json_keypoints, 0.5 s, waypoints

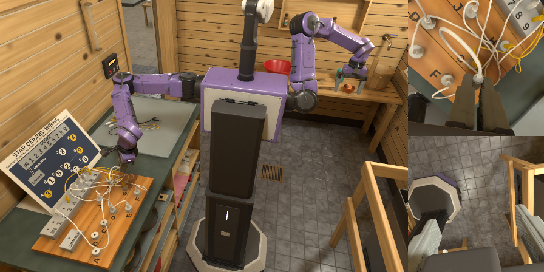R 348 -472 361, 0 0 -100, 0 -100 0, 94. L -270 441 206, 5 35 -94, 76 59 26, 11. Base. Camera -996 -84 1023, 76 19 -62, 24 -97 1
{"right": {"points": [348.1, -472.3, 480.7, 348.2, -415.3, 360.7, 348.2, -529.3, 360.8]}, "left": {"points": [-275.8, 399.5, 318.0, -258.1, 450.2, 209.6, -281.4, 431.9, 201.6]}, "base": [0.0, 0.0, 0.000]}

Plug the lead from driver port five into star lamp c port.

{"right": {"points": [348.2, -472.5, 480.5, 348.3, -415.6, 360.5, 348.3, -529.6, 360.6]}, "left": {"points": [-363.4, 327.5, 224.5, -388.4, 408.5, 139.0, -406.4, 399.9, 138.4]}, "base": [0.1, 0.0, 0.000]}
